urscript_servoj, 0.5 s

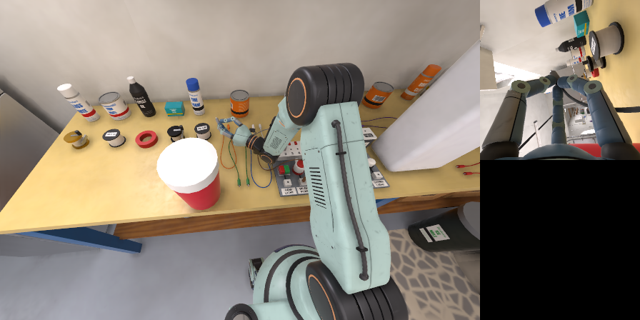R joints -6 45 117 -45 -82 -120, 578 242 149, 63 77 4, -58 51 -64, 5, tips 0 -16 147, 8 0 143, -8 0 143. Torso joints 317. Base. Head -5 55. Camera 41 204 639, 57 -5 -82, -9 -100 0
servoj([-0.1087, 0.7777, 2.0359, -0.7883, -1.4302, -2.0898])
rq_move(246)
set_thumb([0.000, -0.016, 0.147])
set_index([0.008, 0.000, 0.143])
set_middle([-0.008, 0.000, 0.143])
set_torso([0.317])
set_base([0.000, 0.000, 0.0000])
set_head([-0.0856, 0.9584])

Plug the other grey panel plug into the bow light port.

servoj([-0.2429, 0.7168, 2.2379, -0.1478, -1.6015, -1.7604])
rq_move(247)
set_index([-0.007, -0.003, 0.134])
set_middle([0.007, -0.003, 0.134])
set_base([0.000, 0.000, -0.0001])
